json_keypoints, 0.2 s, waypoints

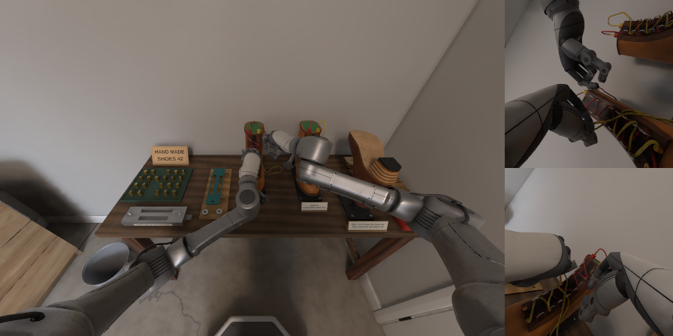R 704 -66 199, 44 28 -85, 68 52 52, 6, tips 17 35 122, 19 66 124, 7 47 80, -11 44 72. L 699 20 177, 88 29 -37, -46 35 -82, 0, tips 19 -45 123, 19 -58 125, 7 -47 71, -11 -46 63. Base. Head 0 42. Camera 139 -1 617, 74 0 -67, 0 -100 0
{"right": {"points": [650.9, -99.6, 300.9, 695.4, -72.5, 192.0, 712.6, -59.2, 205.3], "thumb": [17.1, 34.9, 122.2], "index": [18.6, 66.5, 123.7], "middle": [6.6, 46.8, 79.8], "ring": [-10.9, 43.8, 71.7]}, "left": {"points": [593.7, -15.0, 221.6, 694.8, 23.8, 168.8, 704.0, 16.8, 185.1], "thumb": [18.6, -44.9, 123.1], "index": [19.5, -57.5, 124.8], "middle": [7.3, -47.4, 70.6], "ring": [-10.7, -45.7, 62.8]}, "base": [0.0, 0.0, 0.000], "head": [0.000, 0.732]}

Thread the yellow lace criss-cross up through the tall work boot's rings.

{"right": {"points": [656.4, -128.0, 287.4, 699.3, -82.6, 184.2, 718.5, -74.5, 198.9], "thumb": [17.4, 35.0, 122.1], "index": [18.5, 66.0, 123.6], "middle": [7.1, 47.0, 79.4], "ring": [-10.9, 44.0, 71.0]}, "left": {"points": [592.9, -4.0, 227.5, 697.9, 17.8, 172.7, 705.8, 16.6, 191.0], "thumb": [19.5, -52.3, 120.4], "index": [21.2, -49.8, 120.9], "middle": [7.2, -47.4, 71.4], "ring": [-10.7, -45.8, 62.7]}, "base": [-0.1, -0.1, 0.000]}
